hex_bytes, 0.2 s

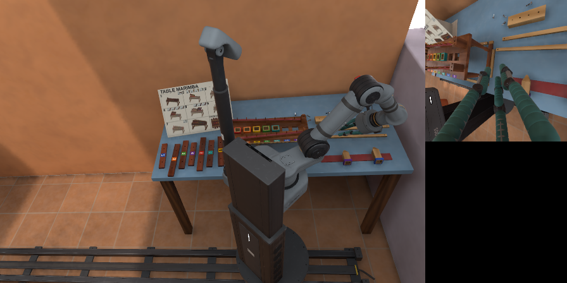R 469 1145 1053, -48 74 48, 77 9 63, 26. Base. Camera 1329, -11 73 68, 99 15 0

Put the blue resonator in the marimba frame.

5778D773F6AC9FB753CC3800800800
